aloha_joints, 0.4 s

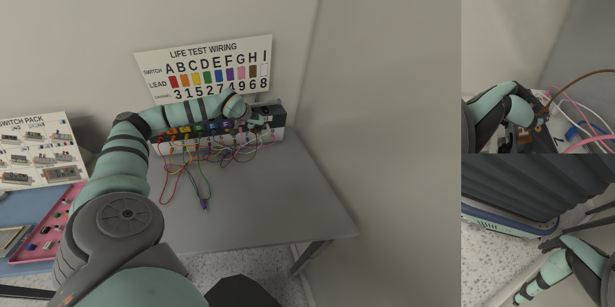R joints -16 13 -16 53 35 -22 -63, 57 -299 383, -21 -43 -88, 50 72 -47, 81, tips 13 -10 103, 18 89 104, 3 90 105. L joints 59 81 -47 100 -122 56 151, 586 353 964, 29 30 -91, -72 70 0, 1, tips 13 -30 104, 15 -49 105, 5 -37 53. Torso joints 218. Base. Head 41 37. Camera 139 58 1346, 51 52 -69, 65 -76 -10
[1.027, 1.416, -0.828, 1.750, -2.123, 0.983, 2.640, 0.01, 0.013, -0.030, 0.104, 0.015, -0.049, 0.105, 0.005, -0.037, 0.053, -0.275, 0.231, -0.283, 0.926, 0.618, -0.388, -1.103, 1.00, 0.013, -0.010, 0.103, 0.018, 0.089, 0.104, 0.003, 0.090, 0.105, 0.218, 0.000, 0.000, 0.000, 0.712, 0.640]

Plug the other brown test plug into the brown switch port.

[1.020, 1.404, -0.830, 1.724, -2.118, 0.967, 2.622, 0.00, 0.014, -0.036, 0.103, 0.014, -0.043, 0.103, 0.005, -0.038, 0.054, -0.275, 0.231, -0.283, 0.926, 0.618, -0.388, -1.103, 1.00, 0.013, -0.010, 0.103, 0.018, 0.089, 0.104, 0.003, 0.090, 0.105, 0.218, 0.000, 0.000, 0.000, 0.711, 0.640]
